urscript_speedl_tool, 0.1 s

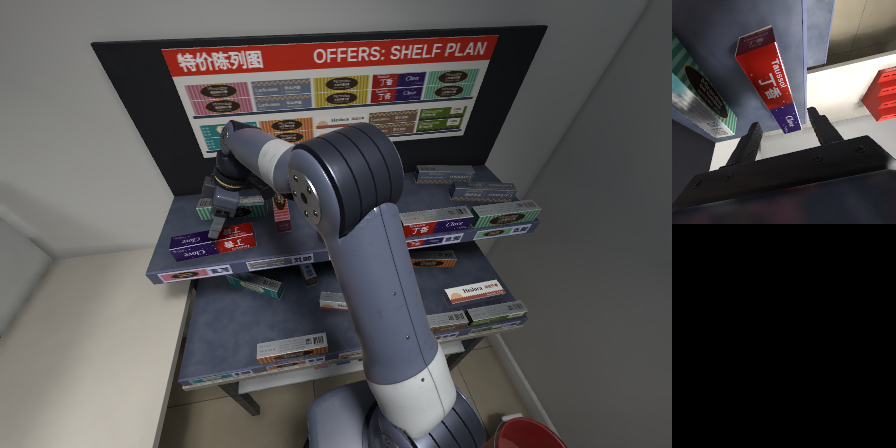R -290 465 459, -48 87 -13, 26 0 -97, 67. Base. Head -10 46. Camera 840, 0 72 70, 100 0 0

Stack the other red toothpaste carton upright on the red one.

speedl(in_tool([0.020, 0.006, 0.119, -0.02, 0.00, -0.04]), a=5)
rq_move(99)
set_base([0.000, 0.000, 0.00])
set_head([0.00, 0.00])
